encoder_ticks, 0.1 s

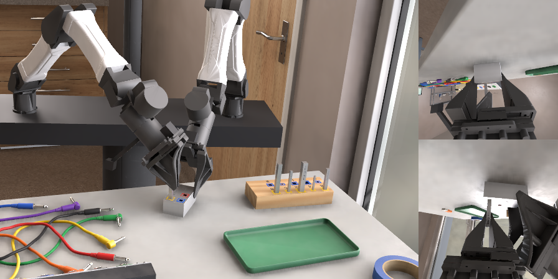R joints 36 49 73 15 69 -20, 513 86 71, 31 66 -68, -90 43 0, 7. L joints 24 25 133 -29 90 -1, 460 120 26, 70 -32 -63, 43 90 1, 50. Camera 1674 -38 660, -91 16 -38, 14 99 7
2457,2610,2874,2216,2837,1816,7,2323,2329,3564,1724,3067,2034,50

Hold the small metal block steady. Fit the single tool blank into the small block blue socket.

2458,2610,2874,2216,2838,1817,0,2323,2329,3564,1724,3067,2035,40
